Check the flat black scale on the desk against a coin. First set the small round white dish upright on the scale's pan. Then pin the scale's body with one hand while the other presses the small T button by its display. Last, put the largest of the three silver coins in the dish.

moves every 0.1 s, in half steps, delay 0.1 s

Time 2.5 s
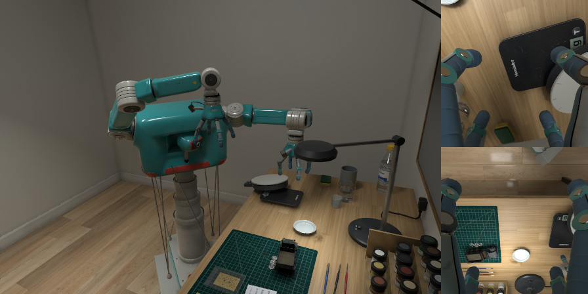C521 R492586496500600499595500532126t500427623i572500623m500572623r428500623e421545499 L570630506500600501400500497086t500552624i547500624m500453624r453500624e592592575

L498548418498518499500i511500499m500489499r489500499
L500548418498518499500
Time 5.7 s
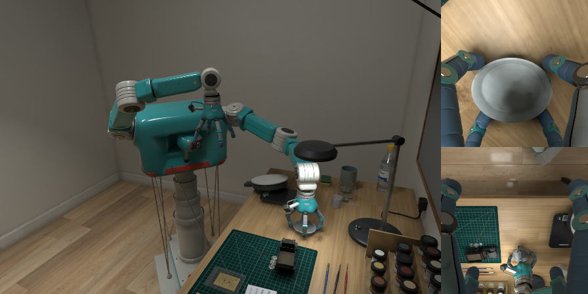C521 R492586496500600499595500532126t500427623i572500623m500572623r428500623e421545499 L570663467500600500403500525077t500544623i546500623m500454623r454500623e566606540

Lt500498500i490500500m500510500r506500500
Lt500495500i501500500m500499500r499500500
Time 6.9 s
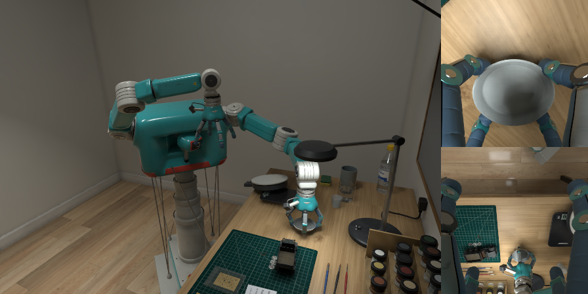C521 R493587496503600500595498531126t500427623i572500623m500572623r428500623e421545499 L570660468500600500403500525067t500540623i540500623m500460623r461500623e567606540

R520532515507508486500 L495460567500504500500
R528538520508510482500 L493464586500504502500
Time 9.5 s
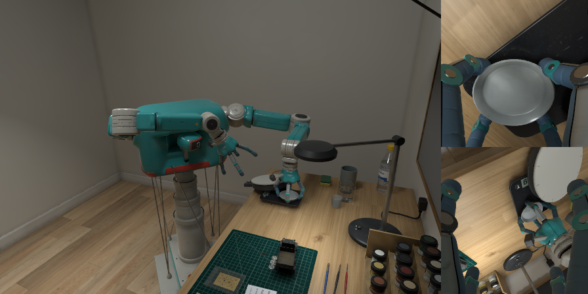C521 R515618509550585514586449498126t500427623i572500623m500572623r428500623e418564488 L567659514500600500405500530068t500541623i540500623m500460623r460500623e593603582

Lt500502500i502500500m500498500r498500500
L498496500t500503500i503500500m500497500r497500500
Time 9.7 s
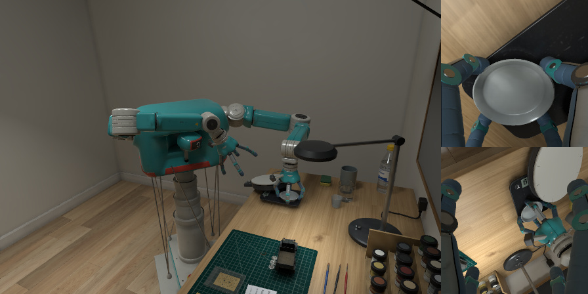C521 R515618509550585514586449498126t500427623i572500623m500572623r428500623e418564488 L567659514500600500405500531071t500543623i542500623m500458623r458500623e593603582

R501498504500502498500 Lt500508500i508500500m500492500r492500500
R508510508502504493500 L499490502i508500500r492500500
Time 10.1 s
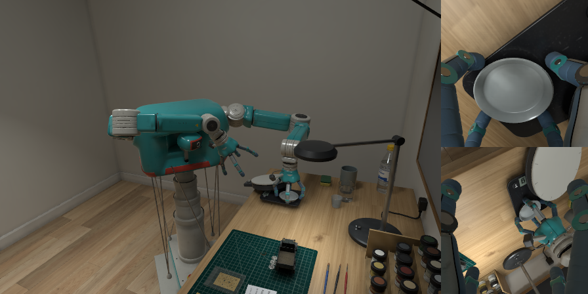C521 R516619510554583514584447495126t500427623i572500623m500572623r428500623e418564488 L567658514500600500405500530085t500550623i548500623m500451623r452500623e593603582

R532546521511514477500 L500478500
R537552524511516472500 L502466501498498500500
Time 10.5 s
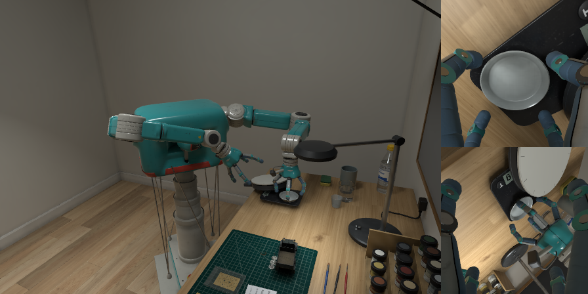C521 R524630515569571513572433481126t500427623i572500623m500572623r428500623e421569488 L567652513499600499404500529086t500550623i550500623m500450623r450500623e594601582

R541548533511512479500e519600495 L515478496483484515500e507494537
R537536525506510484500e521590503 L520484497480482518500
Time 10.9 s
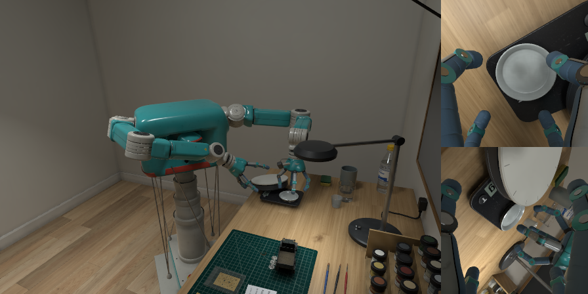C521 R533640521579560511560426471126t500427623i572500623m500572623r428500623e426586488 L571648512489598485402492518086t500550623i550500623m500450623r450500623e595598589

L519492493485484514500
L517500494488488509500
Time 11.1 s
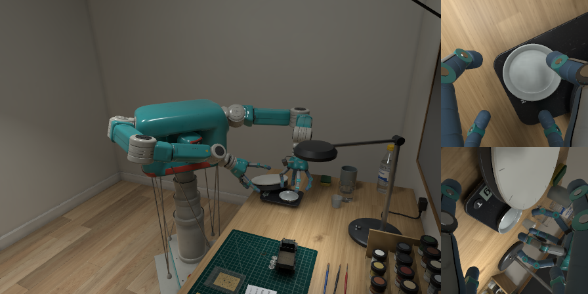C521 R534640522580558511559425469126t500427623i572500623m500572623r428500623e428590489 L573647511483596477402485511086t500550623i550500623m500450623r450500623e596597595

L517506494491492506500
L512504497
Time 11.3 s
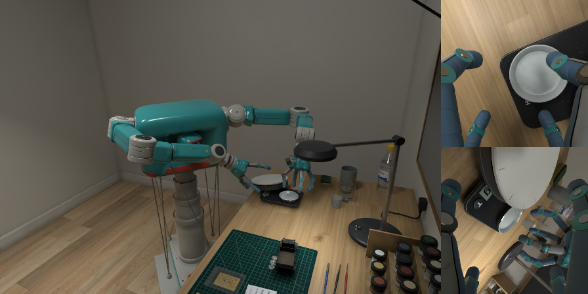C521 R534640522580559511559425470126t500427623i572500623m500572623r428500623e428590489 L575647510482595474402484509086t500550623i550500623m500450623r450500623e596597596

R500498500
hold
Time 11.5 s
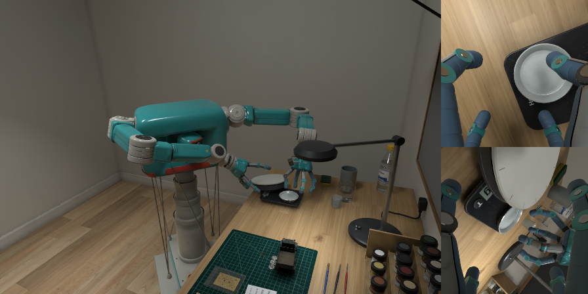C521 R534640521580559511559425470126t500427623i572500623m500572623r428500623e428590489 L576648509481594473402483508086t500550623i550500623m500450623r450500623e596598596

hold
hold
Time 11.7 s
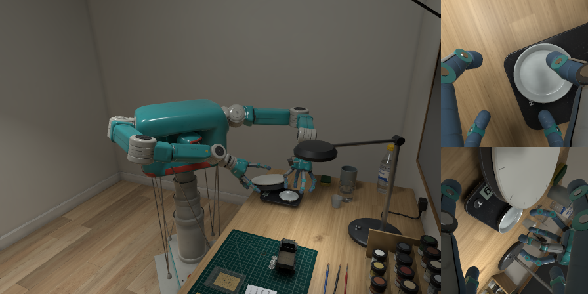C521 R534640521580559511559425470126t500427623i572500623m500572623r428500623e428590489 L576648509481594473402483508086t500550623i550500623m500450623r450500623e596598596

Lt500504501i507500501m500496501r493500500
Lt500511502i522500499m500489502r480500499
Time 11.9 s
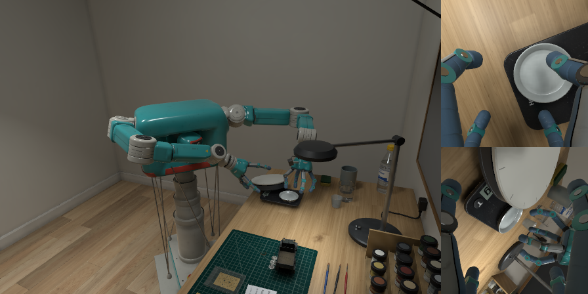C521 R534640521580559511559425470126t500427623i572500623m500572623r428500623e428590489 L576648509481594473402483508086t500550623i550500623m500450623r450500623e596598596

Lt500515502i533500494m500482501r467500494
Lt500517500i534500489m500481500r465500489
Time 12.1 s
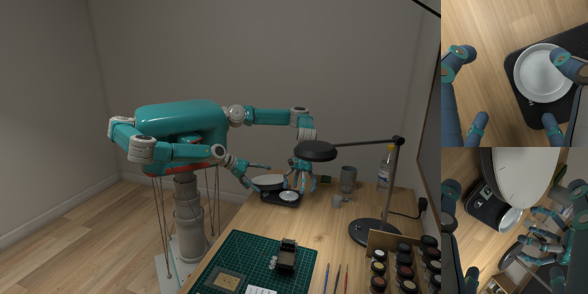C521 R534640521580559511559425470126t500427623i572500623m500572623r428500623e428590489 L576648509481594473402483508100t500557624i562500624m500443624r439500623e596598596

Li524500488r474500488
Lt500509499i514500491m500494499
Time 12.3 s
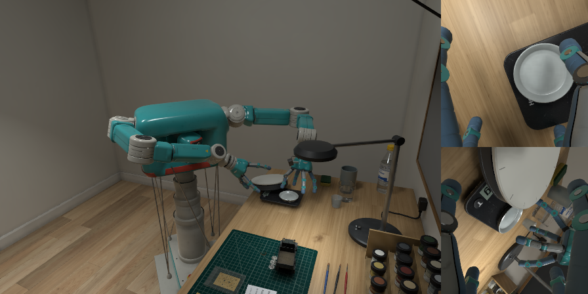C521 R534640521580559511559425470126t500427623i572500623m500572623r428500623e428590489 L576648509481594473402483508124t500567624i584500617m500431624r416500617e596598596

Lt500504499i508500494r492500494
Li504500497r495500496
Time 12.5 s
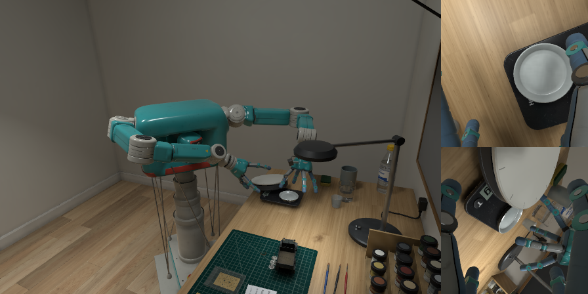C521 R534640521580559511559425470126t500427623i572500623m500572623r428500623e428590489 L576648509481594473402483508126t500573624i591500612m500428624r408500612e596598596

Li503500498r496500497
Re493516498 Li503500498
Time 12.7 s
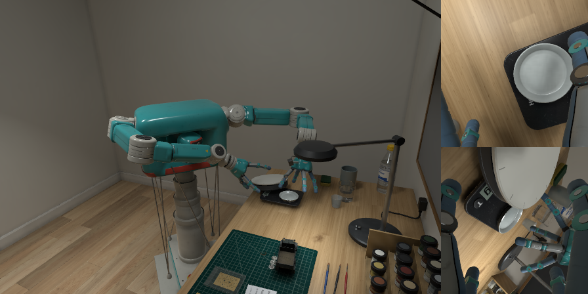C521 R534640521580559511559425470126t500427623i572500623m500572623r428500623e428590489 L576648509481594473402483508126t500573623i594500610m500428624r405500610e596598596

Re493530498
R500498502e496534499 L500500500t500496500m500503500
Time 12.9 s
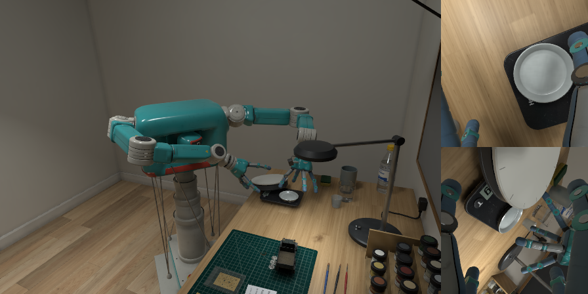C521 R534640521580558511559425470126t500427623i572500623m500572623r428500623e427591488 L576648509481594473402483508126t500573623i596500608m500428623r404500608e596597596

R517500496e503530505 L511506485t500488500m500512500
R538504486e523514517 L523512469t500488500
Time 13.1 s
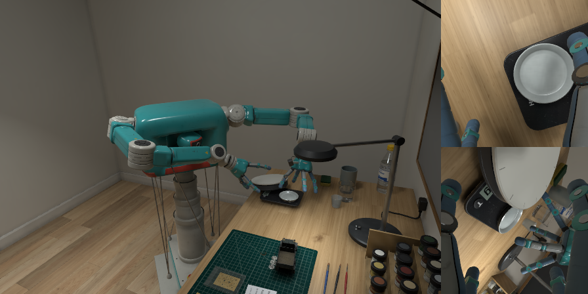C521 R535641521580559511559425470126t500427623i572500623m500572623r428500623e427595488 L576648509481594473402483508126t500571623i597500608m500429624r403500608e596598596

R555508480 L532522457t500489500m500510499
R564508477 L535528452t500493500m500509499
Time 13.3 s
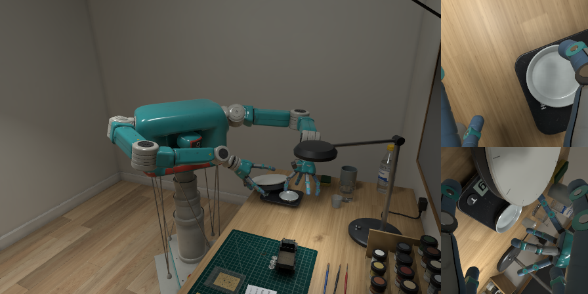C521 R540641519580559511559425470126t500427623i572500623m500572623r428500623e429596490 L579650505481594473402483508110t500562623i597500608m500439624r404500608e596600593

R557504479 L523528467t500494500m500510500
R541502483 L510526489t500495500m500511500
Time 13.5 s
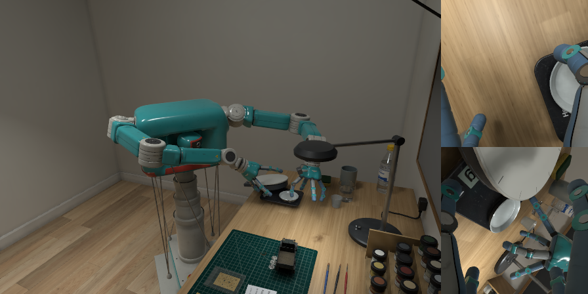C521 R547643516580559511559425470126t500427623i572500623m500572623r428500623e435595494 L582654499481594473402482508101t500557624i597500608m500443623r404500608e594603588

R523500492 L500514500t500495500m500512500
Lt500494500m500511498
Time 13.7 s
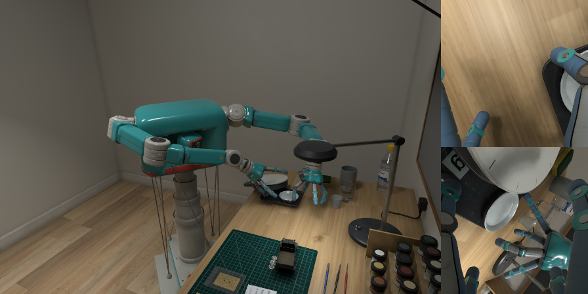C521 R551643515580559511559425470126t500427623i572500623m500572623r428500623e438595497 L583657499481594473402482509091t500554624i597500608m500450623r403500608e594605586

L499500502t500493500m500512494
Lt500492499m500512490
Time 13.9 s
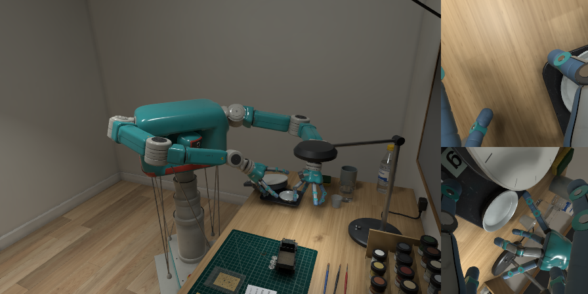C521 R551643515580559511559425470126t500427623i572500623m500572623r428500623e439596498 L583657499481594473402483508081t500551624i597500608m500457622r403500608e594605586

L499498502498500500500t500492499m500512490
Lt500492497m500511493
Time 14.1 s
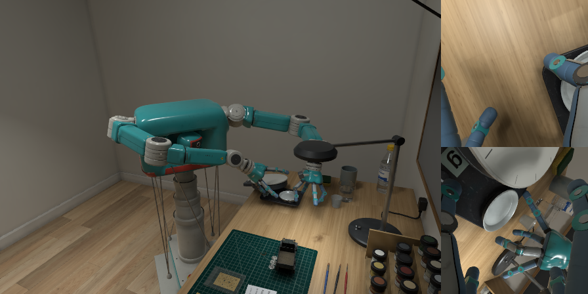C521 R551643515580559511559425470126t500427623i572500623m500572623r428500623e439596498 L583657499481594473402483508067t500546623i597500608m500465616r403500608e594605586

L500500502t500491494m500511497
L500502502t500489490m500509498
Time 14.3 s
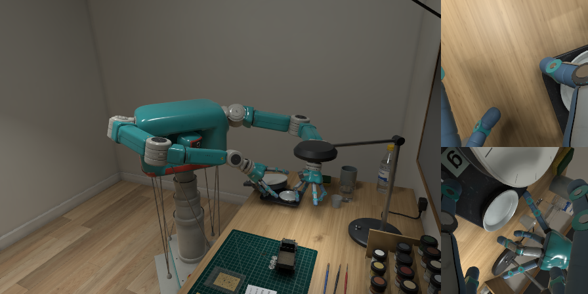C521 R551643514580559511559425470126t500427623i572500623m500572623r428500623e439596498 L583657499481594473402483509056t500541622i597500608m500471612r403500608e594605586

Lt500489491
L499502502t500490494m500503500
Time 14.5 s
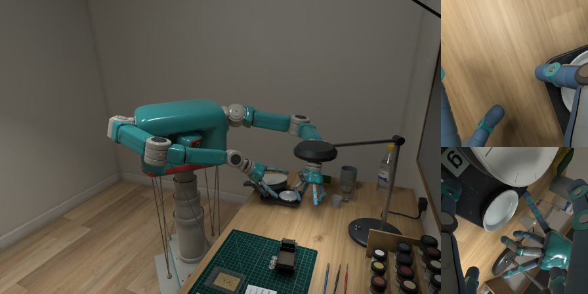C521 R551643514580559511559425470126t500427623i572500623m500572623r428500623e439596498 L583657499481594473402482509044t500533615i597500608m500477611r403500608e594605586

L499502502496500501500t500493497
Lt500494499
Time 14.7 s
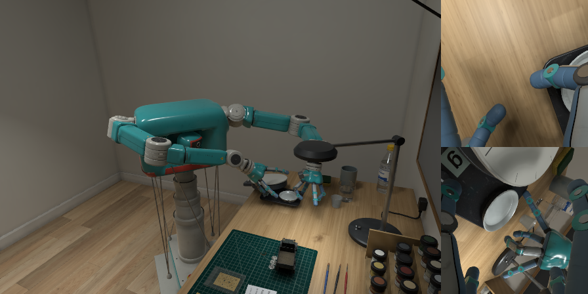C521 R551643514580559511559425470126t500427623i572500623m500572623r428500623e439596498 L583657499481594473402482509036t500527612i597500608m500478611r403500608e594605586

Lt500495500
Lt500504501i499500501m500504498
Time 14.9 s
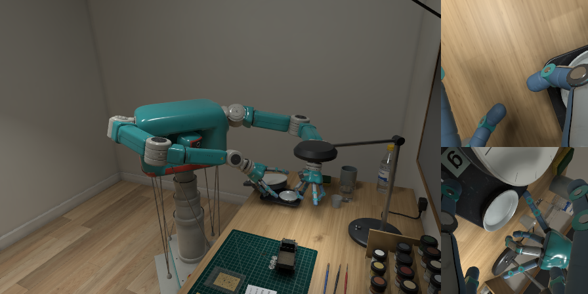C521 R551643514580559511559425470126t500427623i572500623m500572623r428500623e439596498 L583657499481594472402482509033t500524611i597500608m500478611r403500607e594605587

R500502500 Lt500498500m500501500
R499510502
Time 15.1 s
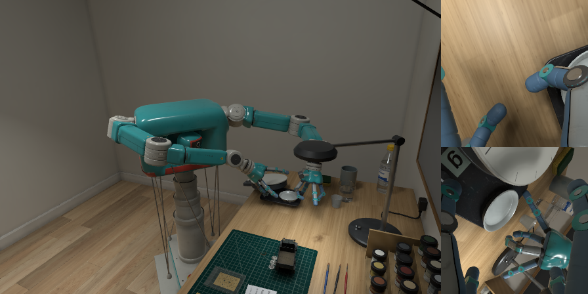C521 R551643514580559511559425470126t500427623i572500623m500572623r428500623e439596498 L583657499481594472402482509032t500525612i596500608m500480611r403500607e594605587

R499516502
R499514502 Lm500499500
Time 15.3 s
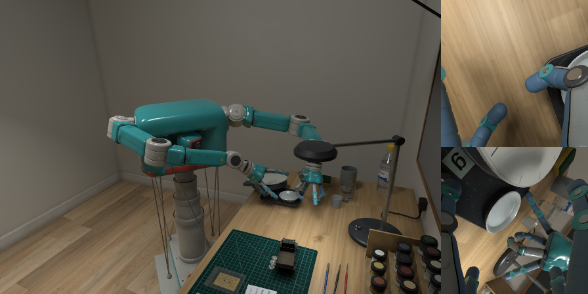C521 R551645515580559511559425470126t500427623i572500623m500572623r428500623e439597498 L583657499481594472402482509029t500523611i596500609m500480611r403500607e594605587

R500508502 Li500500499
R500504502
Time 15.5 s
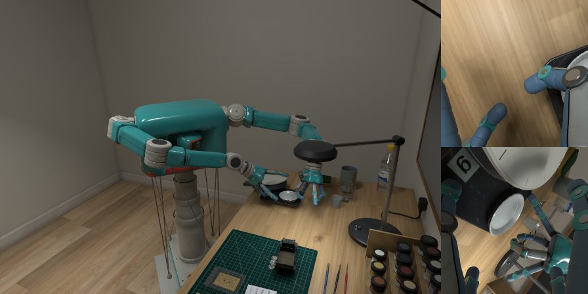C521 R551647514580559511559425470126t500428623i572500623m500572623r428500623e439598498 L583657499481594472402482509029t500522611i596500609m500479611r403500607e594605587

R500498502 Li501500499
R500490502 Li502500498
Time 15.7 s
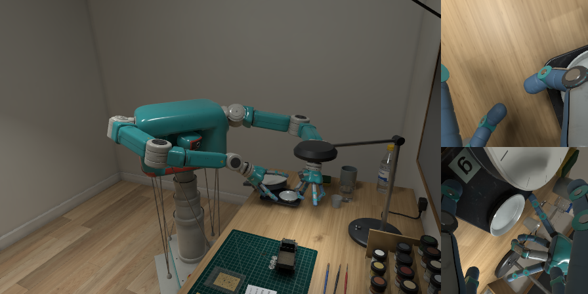C521 R551647514580559511559425469126t500428623i572500623m500572623r428500623e439598498 L583657499481594472402482509029t500522611i594500611m500479611r403500607e594605587

R500480502e501484498 L500498502i502500498r502500501
R497472503 L500492502i503500497
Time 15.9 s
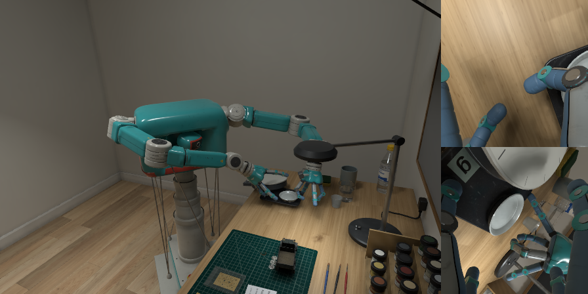C521 R551646515580559511559425469126t500428623i572500623m500572623r428500623e439598498 L583657499480594473402482509029t500521611i594500611m500479611r403500607e594605587

R491472504 L500482502r502500502
R487472507 L498472500r501500501
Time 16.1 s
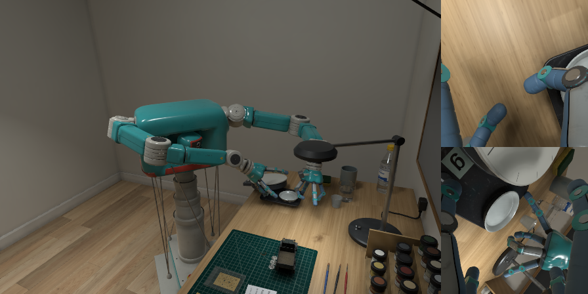C521 R550643515580559511559425470126t500428623i572500623m500572623r428500623e439595497 L583656499480594472402482509029t500521611i593500611m500479611r404500608e594605587

R487478507 L498476500
L500486502
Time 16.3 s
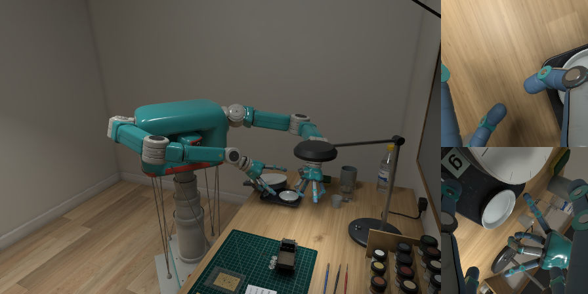C521 R549640516580559511559425470126t500428623i572500623m500572623r428500623e438593496 L583653499480594472402482509029t500521611i594500611m500479611r404500609e594604587

Lr499500499
R500498502
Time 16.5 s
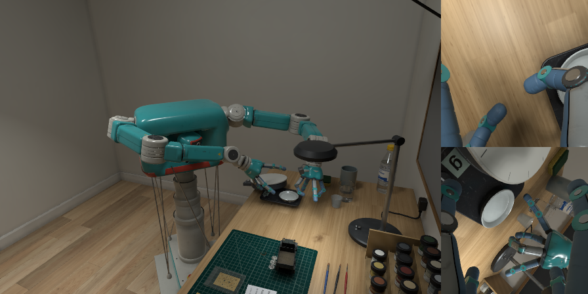C521 R548640516580559511559425470126t500428623i572500623m500572623r428500623e437593495 L583652499480594472402482509029t500521611i594500611m500479611r405500609e594604587

hold
hold
R479488497 L496480491500500498500
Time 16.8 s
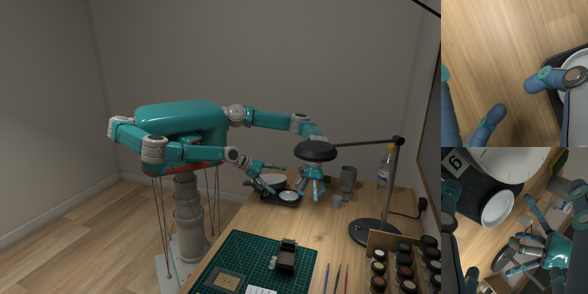C521 R548640516580559511559425470126t500428623i572500623m500572623r428500623e437593496 L583652499480594471402482509029t500521611i594500611m500479611r404500608e594604587

R457478492 L489464480497504497500
R432470484499500504500 L468460473494510491500
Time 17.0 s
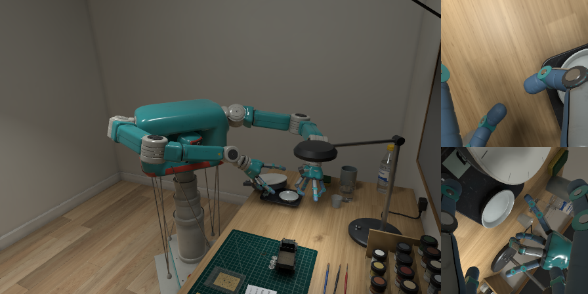C521 R547639516580559511559425470126t500428623i572500623m500572623r428500623e436592494 L583651498481594471402483509029t500521611i594500611m500479611r404500608e594603586

R415468481498500507500e433464455 L448466474488518486500
R403470477495502512500e423452458 L435474480483522484500
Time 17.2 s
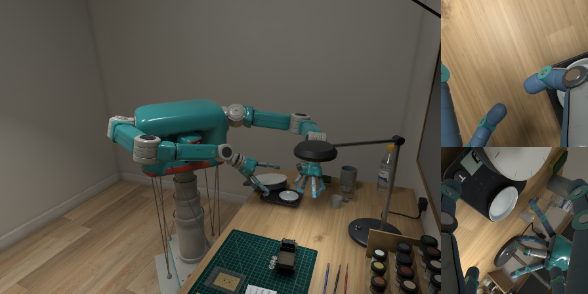C521 R540636514580560511560426470126t500428623i572500623m500572623r428500623e429590490 L580647495482594470402486513029t500521611i594500611m500479611r404500608e594602584

R399476476494502516500e428450467 L430482483483524482500
R399476476492502518500 L428486483483524482500
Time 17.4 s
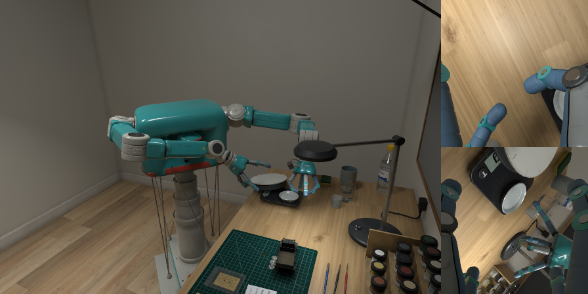C521 R529633511577563509562427471126t500428623i572500623m500572623r428500623e421585485 L573644492486593466403493521029t500521611i594500611m500479611r404500608e594602582

R398478472493502520500 L427486482483524482500
R398480472493502520500 L429488479483524482500
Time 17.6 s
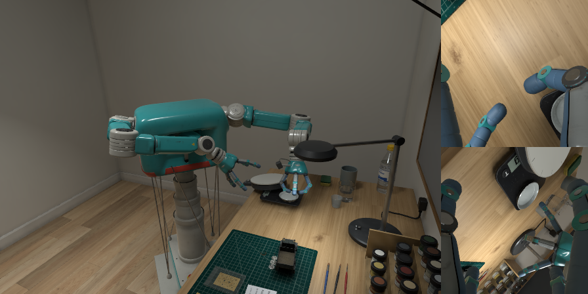C521 R518631508573568506567431472126t500428623i572500623m500572623r428500623e413579482 L565643490489591461405502531029t500521611i594500611m500479611r404500608e593602580

R397480475492502518500e424448493 L429490473483524482500
R397478475492502518500 L431492464483524482500
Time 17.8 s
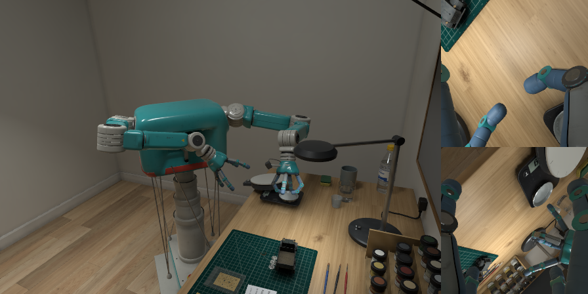C521 R506629505568573504572435473126t500428623i572500623m500572623r428500623e404574480 L558642488492589456409511539029t500521611i594500611m500479611r404500608e592603577

R398478474493502520500 L431496456483524482500
R398480474493502520500 L434500443483524482500
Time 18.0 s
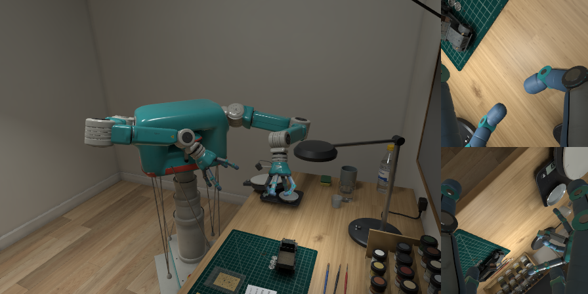C521 R494627502563578501575440475126t500428623i572500623m500572623r428500623e395568480 L550641483494587451414520546029t500521611i594500611m500479611r404500608e590605572

R399478476492502518500 L437504430483522482500
R398478474492502518500e420464518 L443508422484520486500
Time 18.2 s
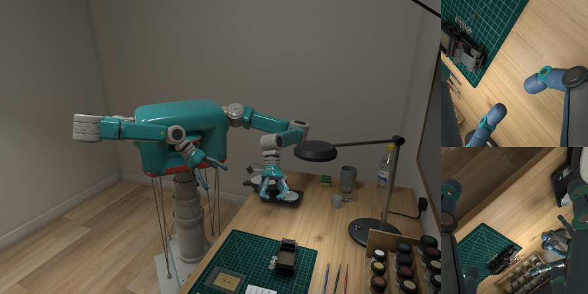C521 R483625499556583498580445475126t500428623i572500623m500572623r428500623e386564481 L543642477495584446420529552029t500521611i594500611m500479611r404500608e586607565

R400480474492502518500 L448512416486518487500
R405480477494502518500 L451514415486518487500
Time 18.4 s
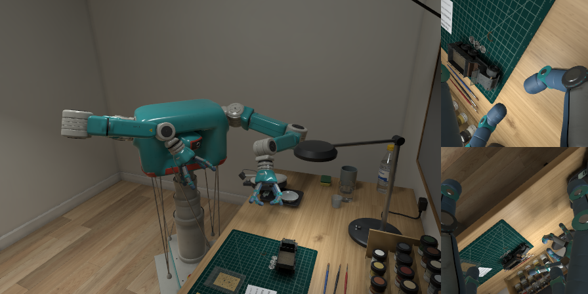C521 R472623496551586495583450476126t500428623i572500623m500572623r428500623e377561483 L536643468496581441426537556029t500521611i594500611m500479611r404500608e581609558

R414484479494502518500 L451514415486518487500
R434490484495502514500 L453514415486516487500
